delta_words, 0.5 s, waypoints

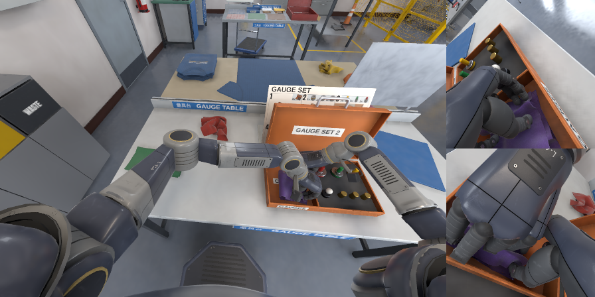R 309 579 309, 0 100 0, -99 0 16, 23, tips 15 28 124, 24 66 126, 6 66 125, -10 40 66, -21 39 60. L 295 577 225, 0 100 0, -99 0 16, 22, tips 15 -28 124, 24 -65 125, 6 -66 125, -10 -40 66, -21 -39 60. Base. Head 5 52. Camera 607, 0 79 61, 100 0 0

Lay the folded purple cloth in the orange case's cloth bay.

R left 2 up 1 open 1t500500500m500500500r500500500l500500500 L left 2 up 1 tipaway 0 close 1t500500500i500500500m500500500r500500500l500500499 B500500500
